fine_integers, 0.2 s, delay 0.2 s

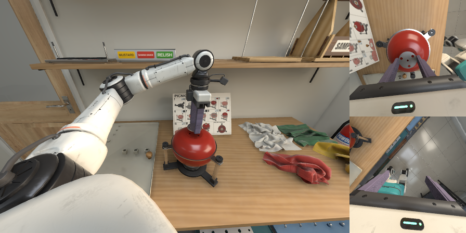R 336 -162 1257, 0 0 -100, 0 -100 0, 128. L 467 336 1098, -1 0 -100, -55 -83 0, 62. Base. Head 50 30. Camera 128 69 1388, 56 66 -50, 77 -64 0
33636,-16181,125740,31411,0,1,12800,46693,33552,109833,-30052,9079,121,6209,0,0,0,8729,5220

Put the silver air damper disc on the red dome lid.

33612,-16131,125784,31411,4,2,12800,46773,33354,109533,-30060,9172,-21,5193,-7,2,0,8724,5219
